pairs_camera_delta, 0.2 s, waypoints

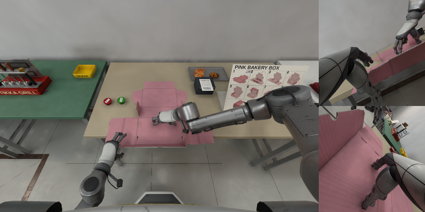R 33 109 821, 2 40 92, -99 -11 7, 104, tips 9 -10 133, 25 113 135, 6 113 135, -11 44 71. L -188 202 706, 20 3 98, 0 100 -3, 81, tips 11 -3 134, 25 -102 136, 7 -99 136, -11 -43 71. Base. Head 0 52. Camera 731, 0 -61 -79

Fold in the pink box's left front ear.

R: position x=+1 y=+6 z=+5 rotation rx=-0.2 ry=+0.1 rz=+0.0 grip=-1 thumb thumb_x=+0 thumb_y=+0 thumb_z=+1 index index_x=+1 index_y=+0 index_z=+0 middle middle_x=+0 middle_y=+0 middle_z=+1 ring ring_x=+0 ring_y=+0 ring_z=+0 | L: position x=+0 y=+0 z=-1 rotation rx=-0.1 ry=+0.2 rz=-0.1 grip=+1 thumb thumb_x=+0 thumb_y=+1 thumb_z=-1 index index_x=+0 index_y=+2 index_z=-1 middle middle_x=+0 middle_y=-1 middle_z=-1 ring ring_x=+0 ring_y=+0 ring_z=+1 | base forward=+0 left=+0 turn_left=+0.0
